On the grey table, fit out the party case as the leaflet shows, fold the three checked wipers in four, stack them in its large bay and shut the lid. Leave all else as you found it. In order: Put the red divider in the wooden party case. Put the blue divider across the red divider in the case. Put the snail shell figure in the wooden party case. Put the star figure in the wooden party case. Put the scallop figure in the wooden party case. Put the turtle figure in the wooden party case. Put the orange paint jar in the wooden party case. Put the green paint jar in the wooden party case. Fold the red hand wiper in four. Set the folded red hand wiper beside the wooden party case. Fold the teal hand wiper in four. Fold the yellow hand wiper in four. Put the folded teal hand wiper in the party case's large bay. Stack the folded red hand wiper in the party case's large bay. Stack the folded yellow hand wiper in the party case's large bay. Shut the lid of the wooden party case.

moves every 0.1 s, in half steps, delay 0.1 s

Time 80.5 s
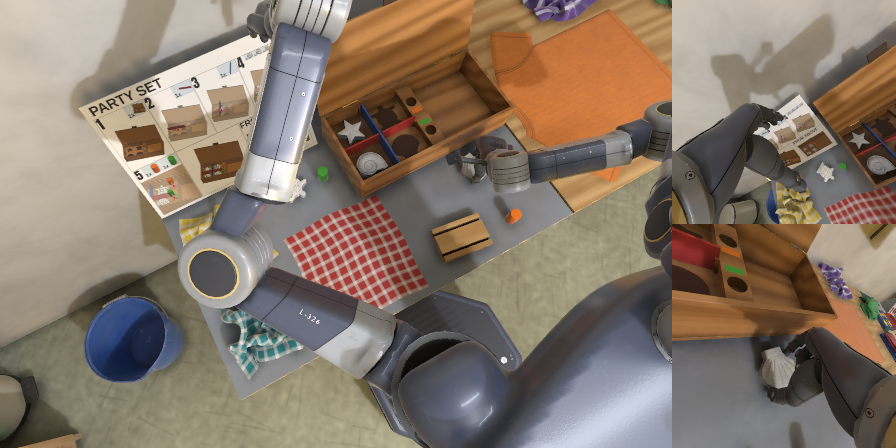C572 R582731363500600500522500598039t515510625i515583626m506545563r490542556l478542551e652671351 L483631360500600500547500412096t515512623i521394624m504394625r487393622l472396602e466623278

Re506570441
Re501568439
Re496564434
R501494497500496500500e493548446
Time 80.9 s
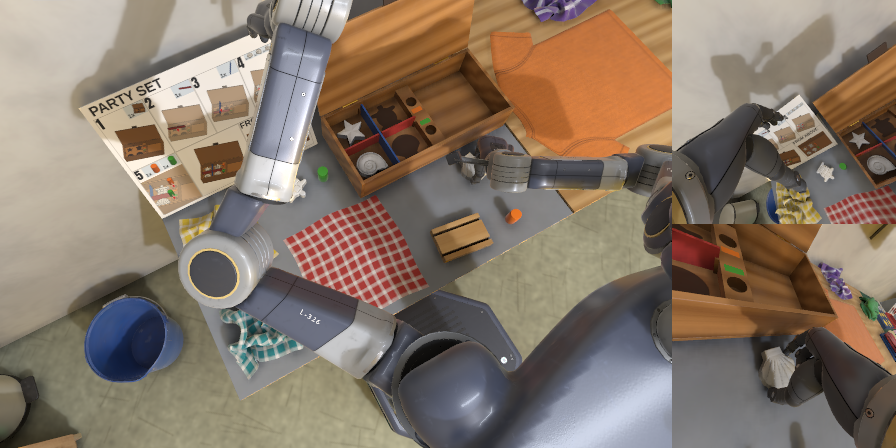C572 R582731363500600500522500598039t515510625i515583626m506545563r490542556l478542551e654687338 L483631360500600500547500412096t515512623i521394624m504394625r487393622l472396602e466623278

R501480496500490500500e501518477
R498468494500482500500
R496464495502474499500
R494468494500468500500
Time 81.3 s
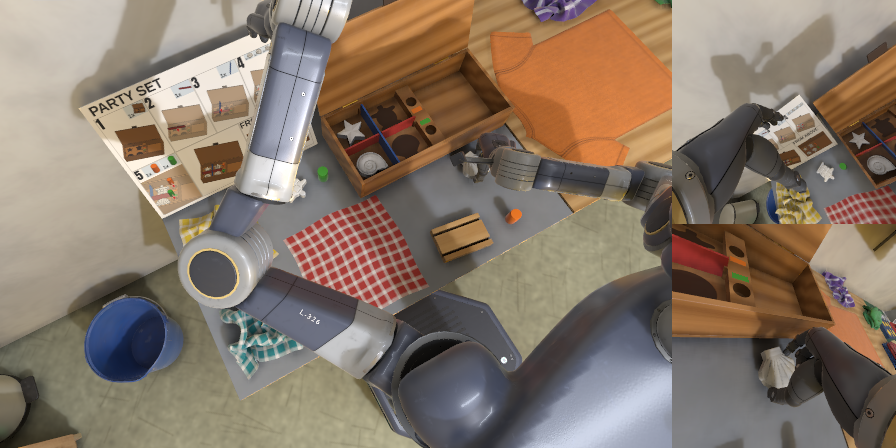C572 R581726363500600500512500599039t515510625i515583626m506545563r490542556l478542551e655692332 L483631360500600500547500412096t515512623i521394624m504394625r487393622l472396602e466623278

R491476492501464502500
R492480494501464502500
R492482494500466500500
R492484494500466500500e525468511
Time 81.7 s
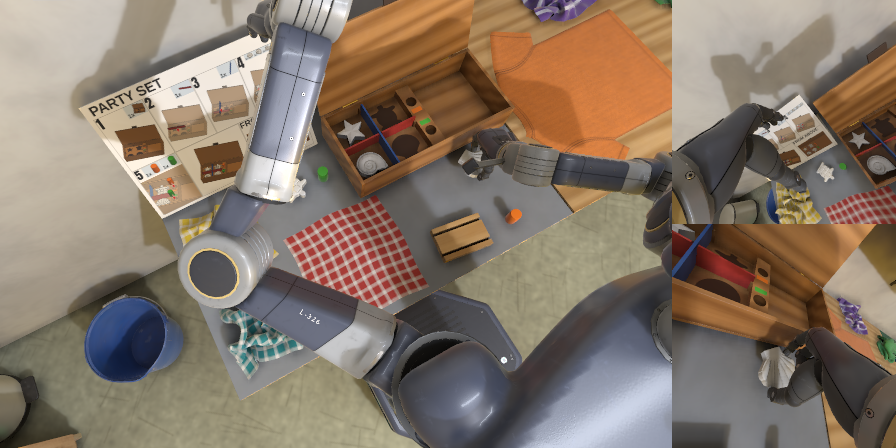C572 R580721362500600500486500599039t515510625i515583626m506545563r490542556l478542551e660686334 L483631360500600500547500412096t515512623i521394624m504394625r487393622l472396602e466623278

R490484495500464500500
R492484494500464500500
R492484496501466502500
R492484496501466502500
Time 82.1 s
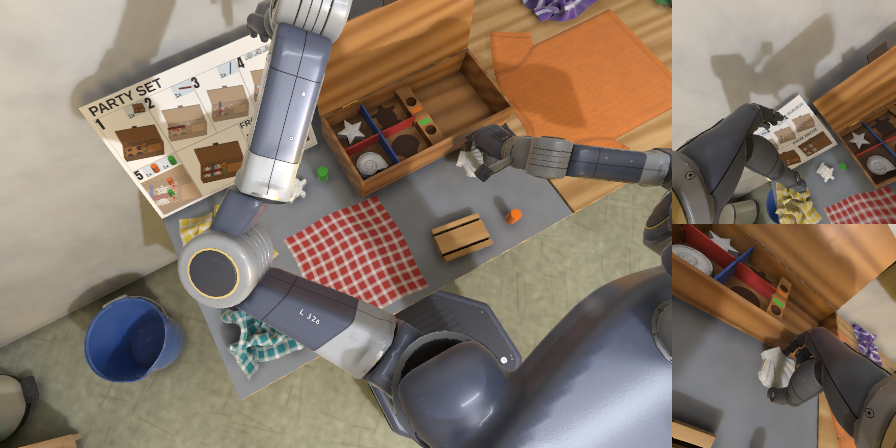C572 R577718361500600500460500592039t515510625i515583626m506545563r490542556l478542551e666680336 L483631360500600500547500412096t515512623i521394624m504394625r487393622l472396602e466622278

R490484495500464500500
R490484495500466500500
R492484494500466500500e518460511
R492484494500466500500e517456513
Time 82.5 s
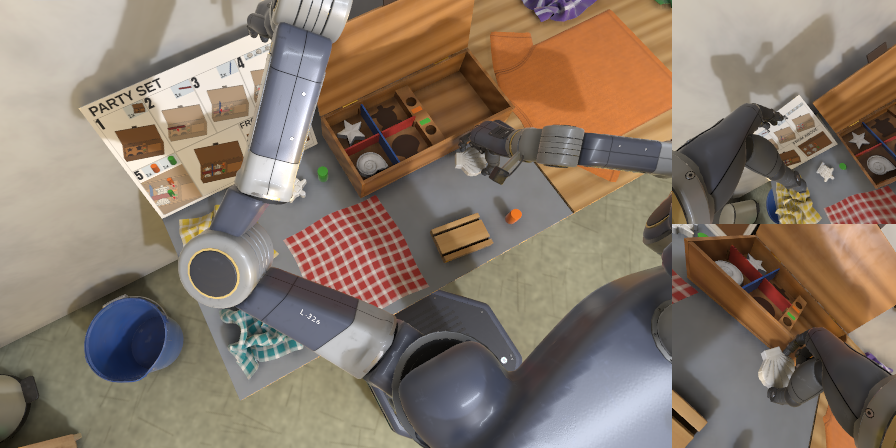C572 R575715360500600500438500578039t515510625i515583626m506545563r490542556l478542551e670673337 L483631360500600500547500412096t515512623i521394624m504394625r487393622l472396602e466623278

R492484496500464500500
R492484496498464501500
R492484494498466501500
R490484495500466500500
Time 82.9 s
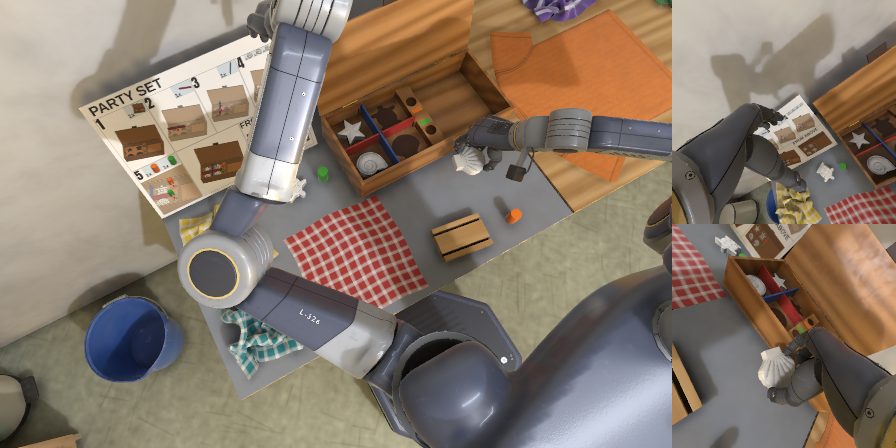C572 R573711359500600500417501556039t515510625i515583626m506545563r490542556l478542551e674662340 L483631360500600500547500412096t515512623i521394624m504394625r487393622l472396602e466622278

R489484497501464502500
R489486497501464502500
R487488500500466500500
R484490501500466500500
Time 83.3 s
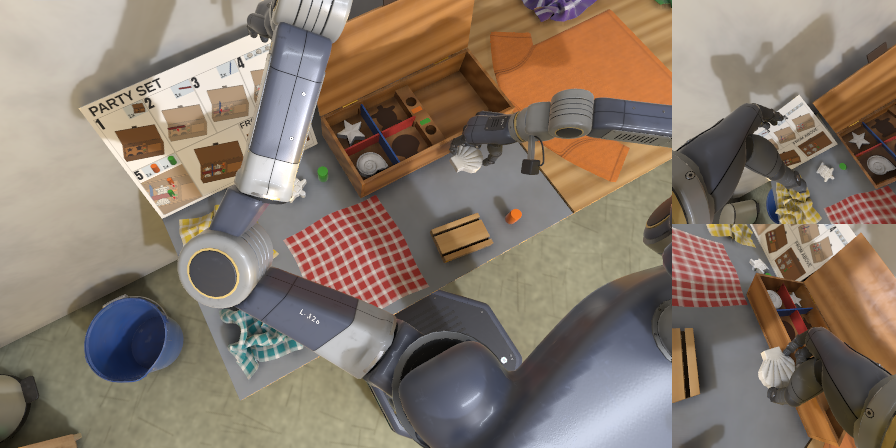C572 R571709359500600500406500535039t515510625i515583626m506545563r490542556l478542551e674656342 L483631360500600500547500412096t515512623i521394624m504394625r487393622l472396602e466622278

R482492504500464500500e481476525
R481492506500464500500
R478492509500466500500
R478496509500466500500
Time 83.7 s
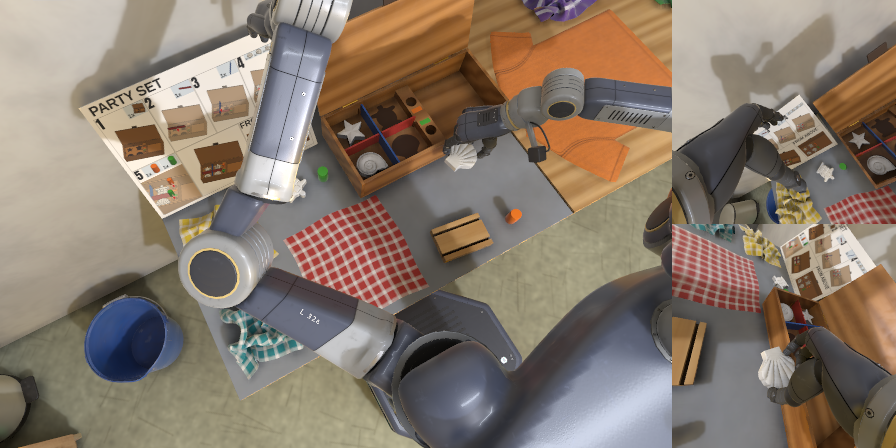C572 R567707361500600500400500510039t515510625i515583626m506545563r490542556l478542551e670651347 L483631360500600500547500412096t515512623i521394624m504394625r487393622l472396602e466623278

R476496510500464500500
R476496510501464502500
R476496510501466502500e459506524
R476498510500466500500
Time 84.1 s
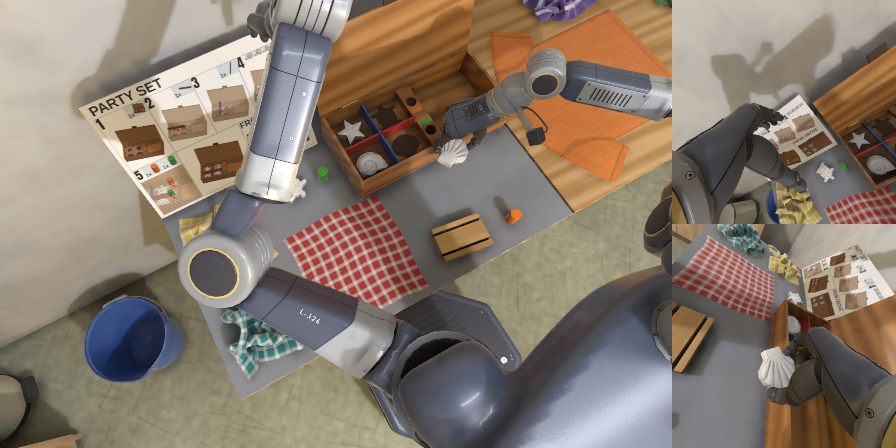C572 R562707363500600500401500483039t515510625i515583626m506545563r490542556l478542551e663653352 L483631360500600500547500412096t515512623i521394624m504394625r487393622l472396602e466622278

R476496510502464499500
R476496510502464499500
R476496510500466500500
R476496510500466500500
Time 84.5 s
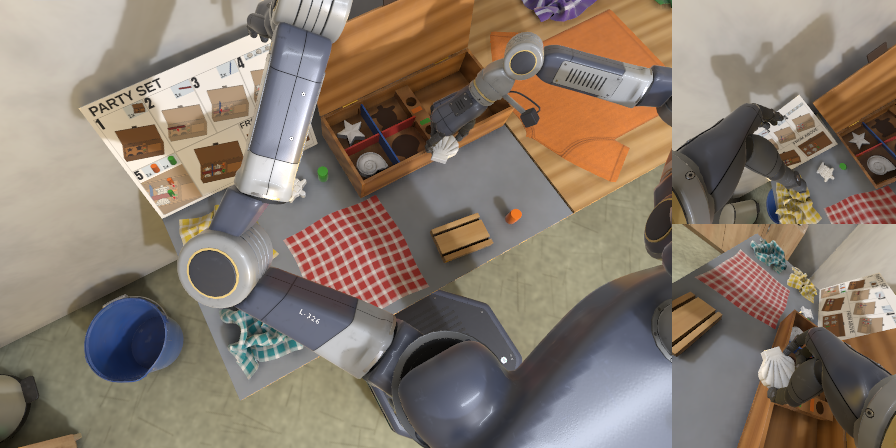C572 R556706366500600500409500458039t515510625i515583626m506545563r490542556l478542551e653654357 L483631360500600500547500412096t515512623i521394624m504394625r487393622l472396602e466622278

R476496512500464500500e444494522
R476496512500464500500
R475496512502466499500
R476496510502466499500
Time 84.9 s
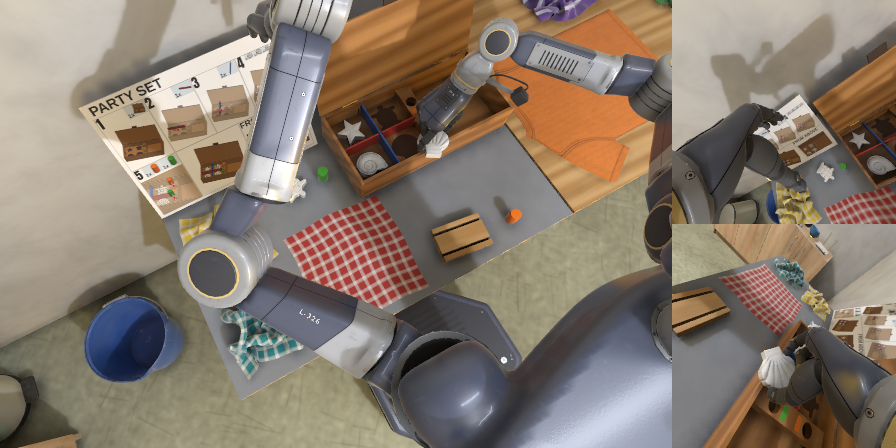C572 R551706369500600500424500435039t515510625i515583626m506545563r490542556l478542551e642654362 L483631360500600500547500412096t515512623i521394624m504394625r487393622l472396602e466622278

R476496510500466500500
R476498510500466500500
R475500512500464500500
R476506512500466500500e428488504
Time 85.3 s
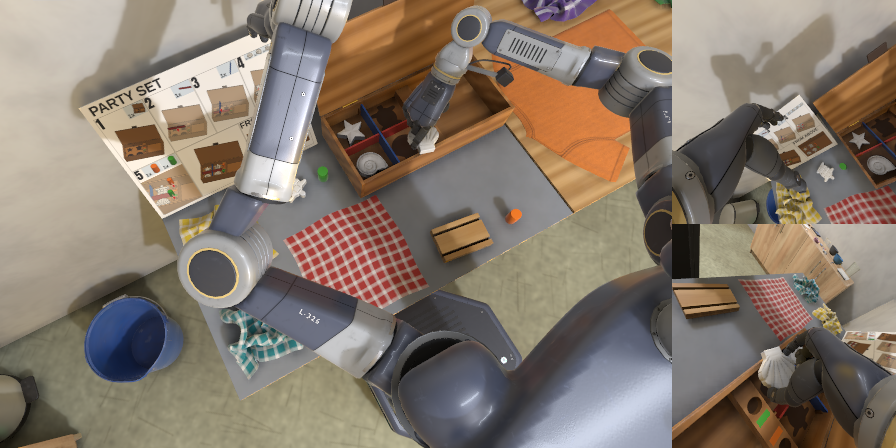C572 R545705372500600500443500418039t515510625i515583626m506545563r490542556l478542551e628653364 L483631360500600500547500412096t515512623i521394624m504394625r487393622l472396602e466622278

R476518512500470500500
R481526512502476499500
R486526509502482499500
R491518505501488502500
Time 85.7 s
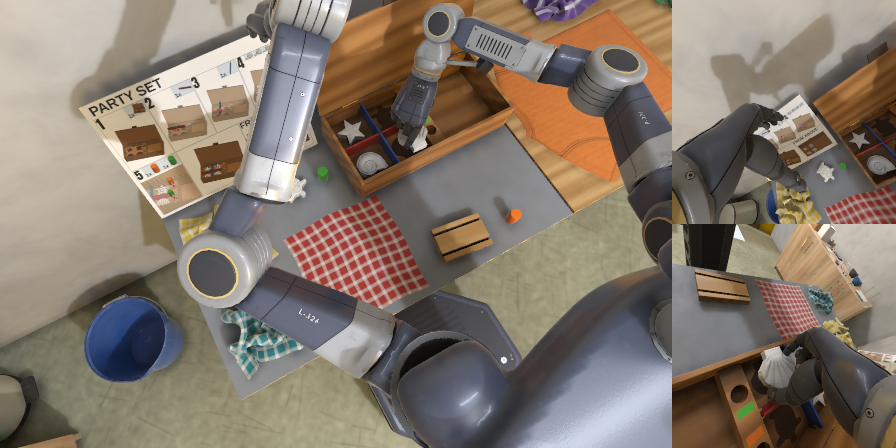C572 R540710375500600500462500408039t515510625i515583626m506545563r490542556l478542551e614652364 L483631360500600500547500412096t515512623i521394624m504394625r487393622l472396602e466623278

R498508501501494502500
R502500499
hold
hold
R499504498
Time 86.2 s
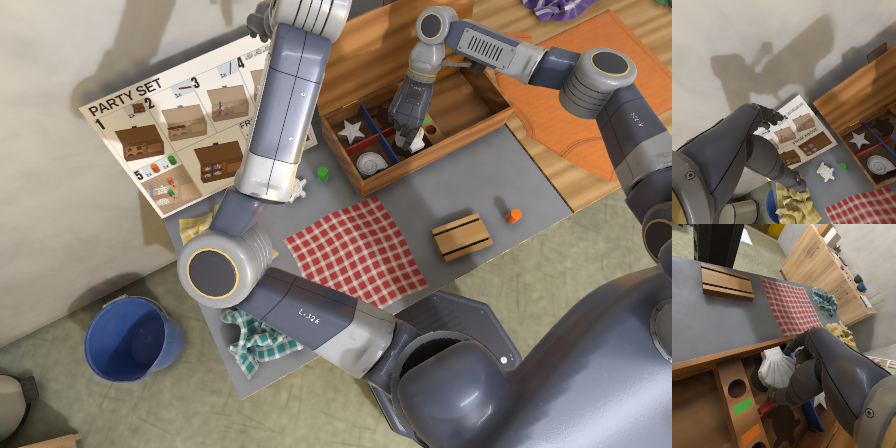C572 R539712375500600500465500406039t515510625i515583626m506545563r490542556l478542551e610653363 L483631360500600500547500412096t515512623i521394624m504394625r487393622l472396602e466622278

R499510498
R501518497
R504522499
R501526497
